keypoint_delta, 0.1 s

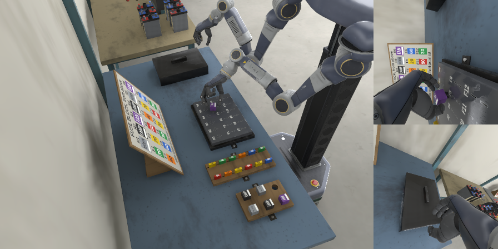R 20 826 1309, 0 100 -1, -96 0 30, 30, tips 15 25 124, 21 69 125, 4 69 125, -12 70 122, -28 72 109. L 47 917 935, -5 71 -70, 99 -4 -11, 40, tips 15 -19 125, 23 -74 125, 6 -74 126, -10 -40 59, -22 -40 54. Base. Camera 993, -6 75 66, 100 8 0

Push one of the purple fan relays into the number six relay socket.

R500500500504500499496500501t500500500i500500500m500500500r500500500l500500500 L499485491505517517496516519t500501500i500499500m500499500r500500504l501501505 B500500500
